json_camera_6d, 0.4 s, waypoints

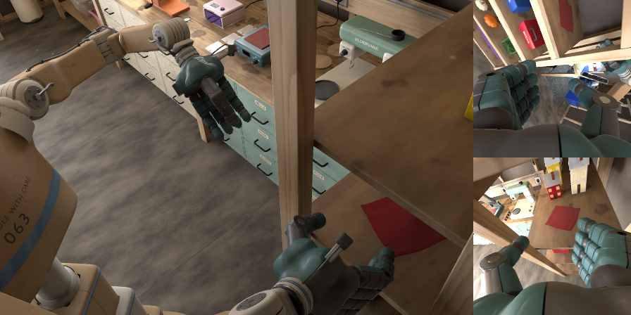R 188 160 743, 58 -22 79, 69 65 -33, 97, tips 0 -63 180, 43 60 183, 14 60 183, -14 60 183, -43 60 183. L -17 -96 1052, 56 82 -5, 1 -6 -100, 65, tips 0 49 181, 43 -41 184, 14 -41 184, -14 -41 184, -43 -41 184. Camera 2055, -11 -68 -73
{"right": {"position": [0.188, 0.160, 0.743], "rotation": [0.438, -0.730, -0.525, 0.688, 0.648, -0.327], "gripper": 0.097, "thumb": [0.000, -0.063, 0.180], "index": [0.043, 0.060, 0.183], "middle": [0.014, 0.060, 0.183], "ring": [-0.014, 0.060, 0.183], "little": [-0.043, 0.060, 0.183]}, "left": {"position": [-0.017, -0.096, 1.052], "rotation": [0.826, -0.562, 0.041, 0.006, -0.064, -0.998], "gripper": 0.065, "thumb": [0.000, 0.049, 0.181], "index": [0.043, -0.041, 0.184], "middle": [0.014, -0.041, 0.184], "ring": [-0.014, -0.041, 0.184], "little": [-0.043, -0.041, 0.184]}}

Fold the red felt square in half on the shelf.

{"right": {"position": [0.212, 0.163, 0.771], "rotation": [0.620, -0.170, -0.766, 0.328, 0.943, 0.056], "gripper": 0.099, "thumb": [0.000, -0.064, 0.180], "index": [0.043, 0.061, 0.183], "middle": [0.014, 0.061, 0.183], "ring": [-0.014, 0.061, 0.183], "little": [-0.043, 0.061, 0.183]}, "left": {"position": [0.078, -0.058, 1.018], "rotation": [0.805, -0.564, 0.184, 0.034, -0.265, -0.964], "gripper": 0.054, "thumb": [0.000, 0.038, 0.180], "index": [0.043, -0.037, 0.183], "middle": [0.014, -0.037, 0.183], "ring": [-0.014, -0.037, 0.183], "little": [-0.043, -0.037, 0.183]}}
